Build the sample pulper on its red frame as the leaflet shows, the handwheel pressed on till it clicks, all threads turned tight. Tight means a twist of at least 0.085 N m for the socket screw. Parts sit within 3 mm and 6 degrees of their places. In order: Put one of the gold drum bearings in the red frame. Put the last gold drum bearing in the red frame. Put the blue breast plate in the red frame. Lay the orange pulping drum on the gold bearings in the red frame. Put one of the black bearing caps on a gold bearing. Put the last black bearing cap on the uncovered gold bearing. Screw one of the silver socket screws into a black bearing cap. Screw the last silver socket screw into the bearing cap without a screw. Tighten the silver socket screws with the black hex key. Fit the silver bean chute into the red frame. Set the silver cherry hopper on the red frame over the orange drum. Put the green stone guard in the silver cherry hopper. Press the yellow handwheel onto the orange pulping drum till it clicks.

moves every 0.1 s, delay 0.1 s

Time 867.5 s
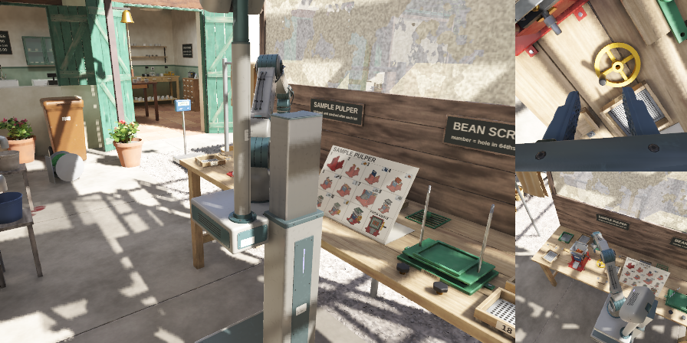C518 R539603700501600501600499509045e516511621

R550512472500515500500
R550513472500515500500
R549513472500515500500
R550513472500515500500
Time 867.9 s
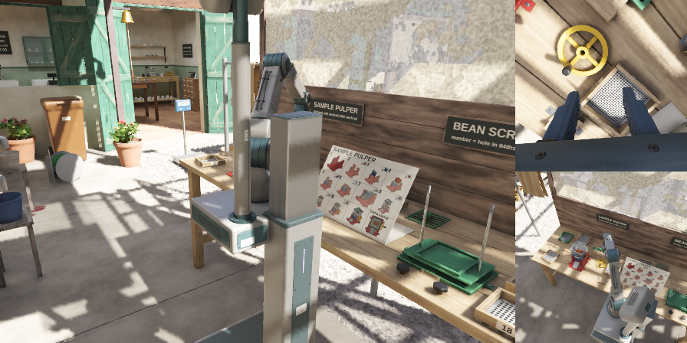C518 R559608688501600501599500488045e523510618

R550513472499515500500
R550512472499515500500
R550512473500515500500
R550512473500515500500
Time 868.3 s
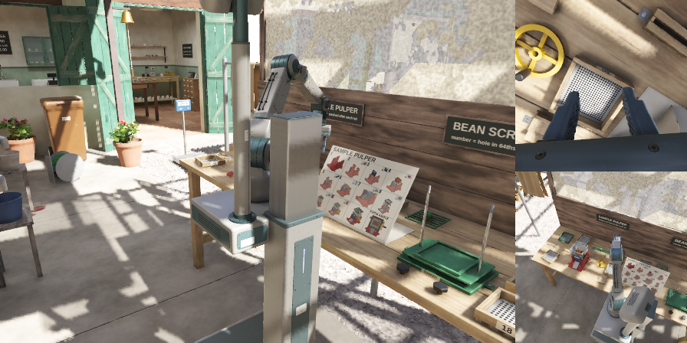C518 R580614677501600500594500467045e532512617

R550513472500514500500
R549513472500514500500
R550512472500515500500
R550513472500515500500
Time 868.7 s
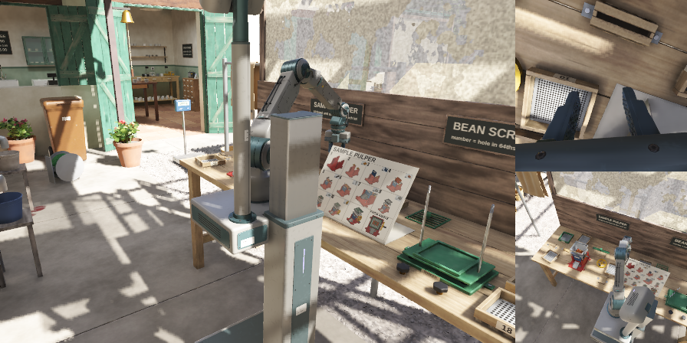C518 R601619665500600500585500448045e542516616

R550514472500515500500
R549515472500515500500
R548516473500514499500
R543516476500512499500
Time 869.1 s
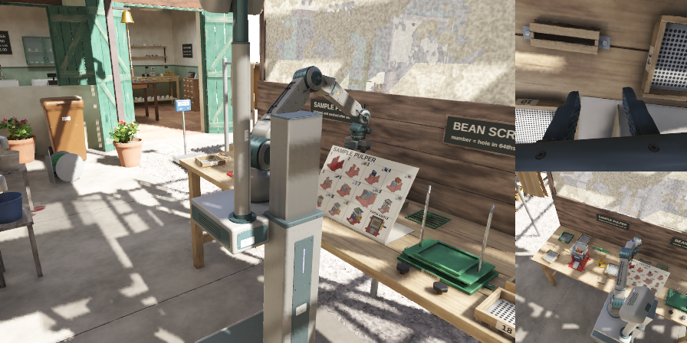C518 R622625654500600500572500430045e555524615

R535514481500510500500
R523509488500507500500
R510504494
hold
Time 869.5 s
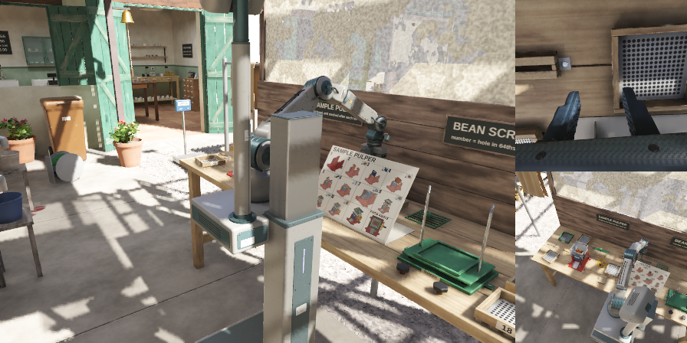C518 R636630645500600500561500421045e564533613

hold
hold
B497500500
B489500500
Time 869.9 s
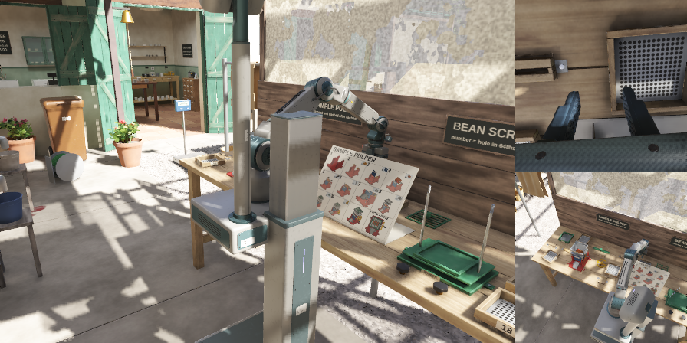C518 R637630645500600500560500420045e565533613

R500500500 B477500499
B464500499
B452500499
B443500499
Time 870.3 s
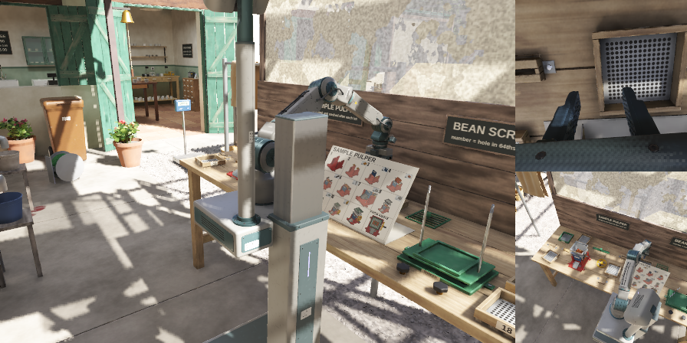C518 R642630639501600500560499420045e569533606

B437500499
B434500499
B432500499
B433500499
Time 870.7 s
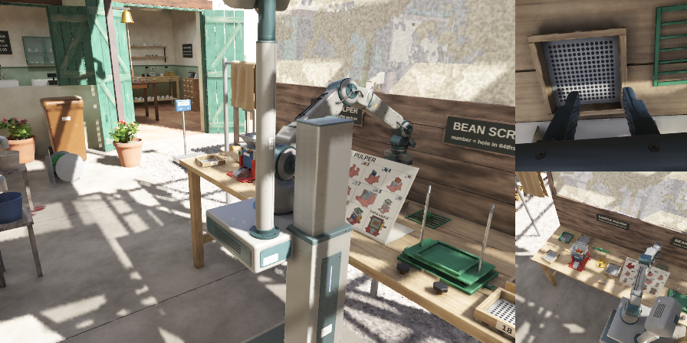C518 R656630617500600500560500420045e584533585

B437500499
B443500499
B452500499
B462500499
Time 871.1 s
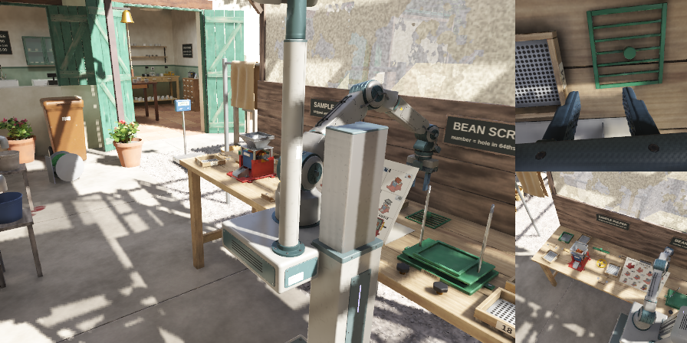C518 R672630595500600500560500420045e599533564

B473500499
B486500500
hold
hold
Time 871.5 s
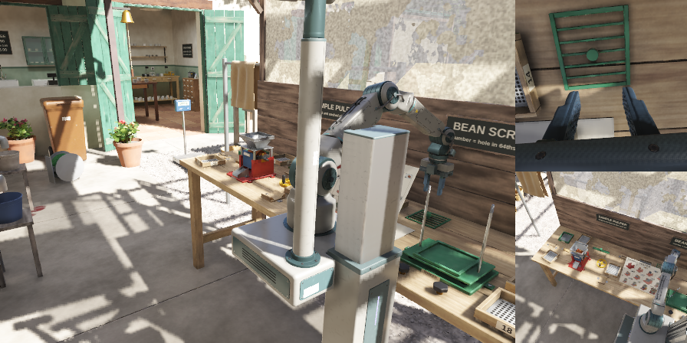C518 R679630585500600500560500420045e606533553

hold
hold
hold
hold
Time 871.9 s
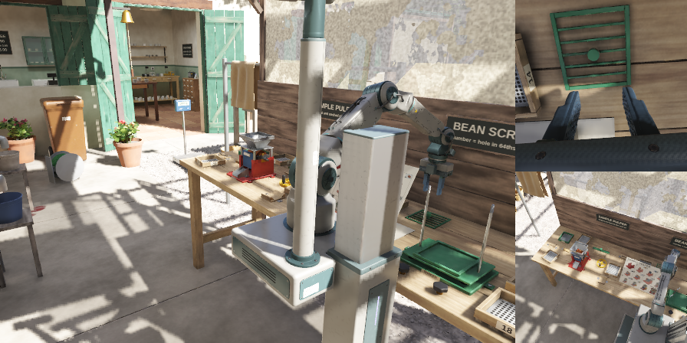C518 R679630585500600500560500420045e606533554

R499507501
R499515503
R499522504
R499523505500499500500
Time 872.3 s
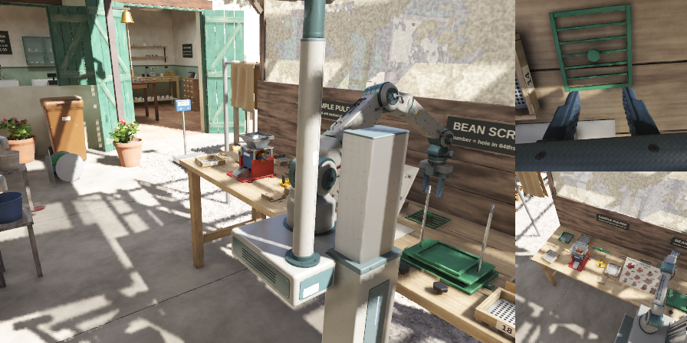C518 R678633586500600500560500420045e607534554

R499522504
R499518504
R499511502
hold
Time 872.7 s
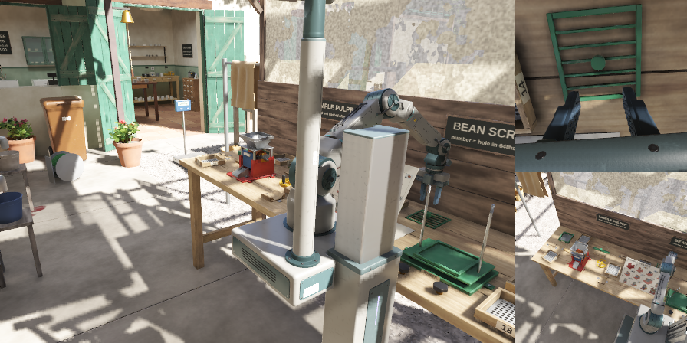C518 R678642588500600500561500420045e608540556

hold
R500500500
R501502500
R504507502
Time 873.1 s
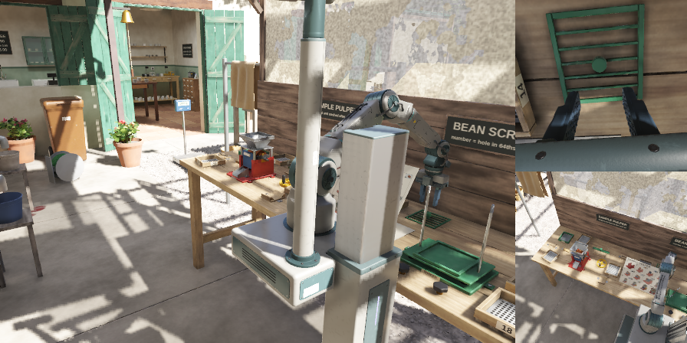C518 R678643588500600500561500420045e609540557

R507514505
R509521507500500501500
R508526507
R506526504
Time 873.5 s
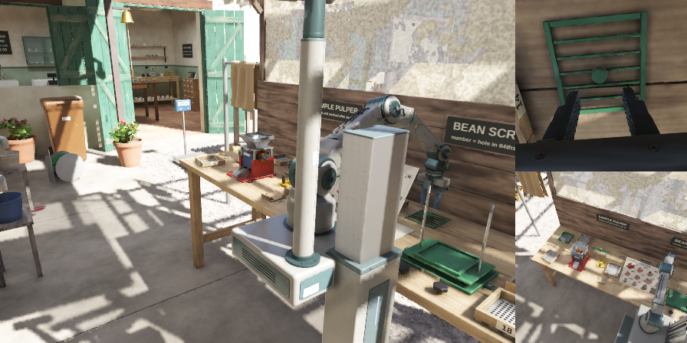C518 R680648590500600500561500420045e611546558

R503524502
R501519501
R500515501
R499508500
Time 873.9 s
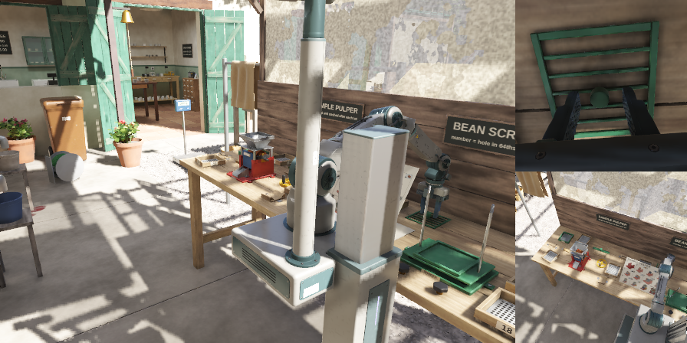C518 R682658591499600500561500420045e614554559

hold
R500500500
R500500500500500500460
R500500500500500500460
